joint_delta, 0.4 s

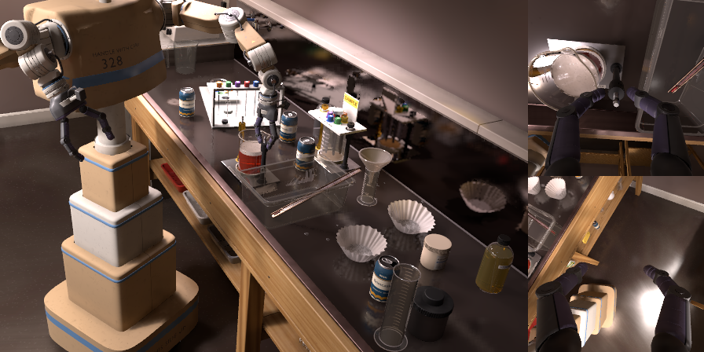R joints 104 80 -73 118 -84 4 -139, 415 -420 371, 54 17 -82, 3 -98 -18, 84, tips 0 -51 146, 0 50 146. L joints 95 6 -121 45 -71 25 -68, 511 218 168, 0 0 -100, 94 -34 0, 32, tips 0 24 146, 0 -24 146. Torso joints 630. Base. Camera 1450 -1269 1059, -46 73 -50, 82 56 7

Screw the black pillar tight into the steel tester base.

R500500500500500500500501t500500500i500500500 L501501500500500500499489t500494500i500505500 B500500500
